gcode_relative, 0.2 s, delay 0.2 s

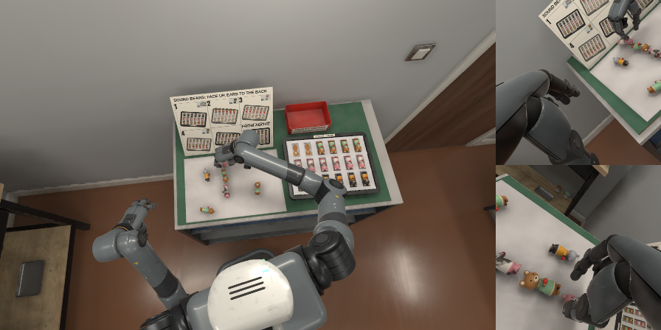R 574 -90 960, 0 0 -100, 39 92 0, 17, tips 17 23 124, 26 69 125, 6 44 75, -13 40 67. L 420 250 1111, 0 -1 -100, -89 45 0, 96, tips 17 13 122, 29 -106 123, 6 -107 125, -18 -107 121. Base. Camera 129 -20 2093, 33 -13 -93, -39 -92 -1

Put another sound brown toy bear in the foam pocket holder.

G4 P0
